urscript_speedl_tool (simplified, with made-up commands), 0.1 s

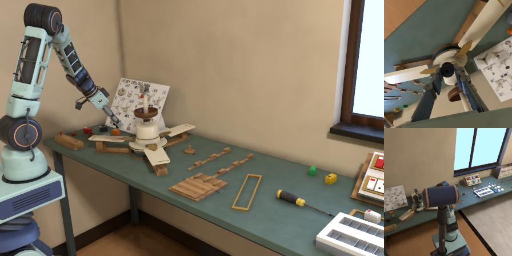R -349 497 1618, 43 82 37, -50 -13 86, 31. Base. Camera 689, -1 31 95, 100 3 0

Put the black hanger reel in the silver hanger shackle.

speedl(in_tool([-0.245, 0.030, -0.141, -0.26, -0.98, -0.35]), a=5)
rq_move(207)
set_base([0.000, 0.000, 0.00])
